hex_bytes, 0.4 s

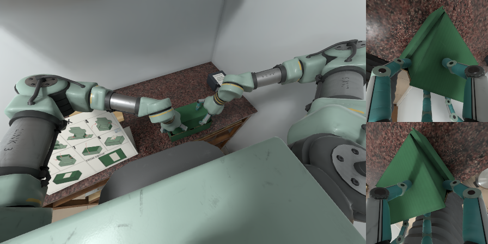R 107 540 361, -31 94 11, 62 29 -73, 72, tips 0 -44 147, 38 23 147, -38 22 146. L -38 540 301, 15 94 30, -7 -29 95, 71, tips 0 44 147, 37 -23 147, -38 -22 147. Base. Head -20 59. Camera 1479, 0 86 51, 100 0 0

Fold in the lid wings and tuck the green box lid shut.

80282586365C82F6D69908008008008008008008008008008137DB86599683492A8698008008007FD80E801811808808800800800800800
